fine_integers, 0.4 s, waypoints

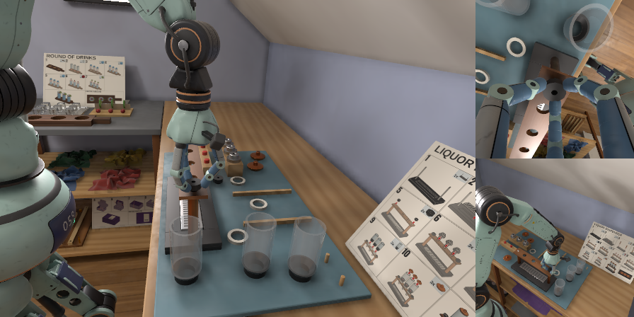R 361 -136 172, 0 0 -100, -99 15 0, 26, tips 0 -21 146, 18 11 146, -18 11 146. Base. Camera 328 -634 449, 21 89 -41, 98 -20 7
36121,-13623,17230,20516,-23767,14,2592,0,-2103,14617,1766,1069,14583,-1807,1108,14625,0,0,0

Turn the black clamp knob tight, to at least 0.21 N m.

36121,-13623,17230,24823,-19227,27,3564,0,-2645,14628,2208,1341,14598,-2172,1352,14664,-9,1,0
